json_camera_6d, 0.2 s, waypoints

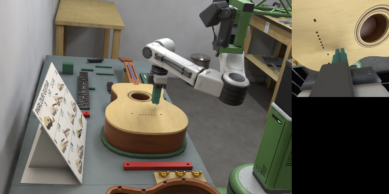R 40 12 1478, -12 90 42, -16 -43 89, 5. Base. Camera 1624, 12 -90 -41
{"arm": {"position": [0.040, 0.012, 1.478], "rotation": [-0.980, -0.041, -0.193, -0.157, -0.430, 0.889], "gripper": 0.005}, "base": [0.000, 0.000, 0.000]}

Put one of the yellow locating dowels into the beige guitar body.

{"arm": {"position": [0.054, 0.035, 1.433], "rotation": [-0.980, -0.049, -0.193, -0.154, -0.428, 0.891], "gripper": 0.000}, "base": [0.000, 0.000, 0.000]}
